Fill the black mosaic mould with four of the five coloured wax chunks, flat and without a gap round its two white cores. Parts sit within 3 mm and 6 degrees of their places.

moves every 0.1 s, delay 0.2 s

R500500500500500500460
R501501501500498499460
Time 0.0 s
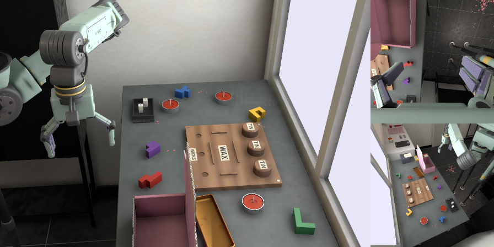C538 R444667441503600494402502481120e449629532

R501502502500495498460
R503504504499490497460
R505507506498485495460
R507509508497482495460
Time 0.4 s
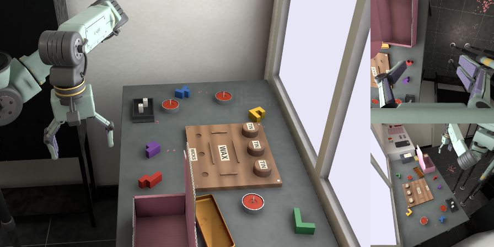C538 R445667442506600494404504474102e448628533

R508511509497481494460
R508511509496482495460
R508511509496482495500
R508511509495482496500
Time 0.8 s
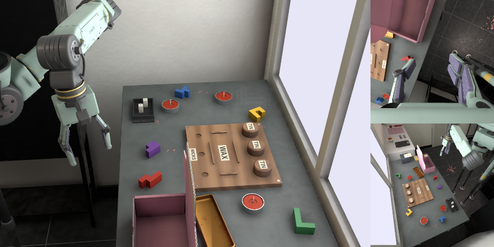C538 R448672445515599492414509450066e442626539

R509511510495482496500e491508514
R509511509495483497500e499518512
R509511509494482498500e499519511
R509511509494482498500e494512512
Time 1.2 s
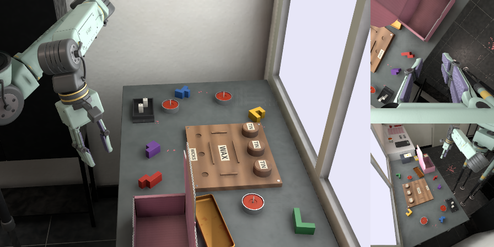C538 R451676449523597490430509429044e439629545

R508511510495482498500
R508511510495482499500
R509511509495482500500
R509511509495483500500
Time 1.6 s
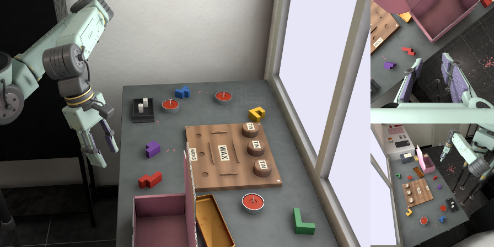C538 R455681453528595489450504413044e435632549

R509511509495483500500
R510510510495482501500
R509510509496483502500
R509511509497482502500
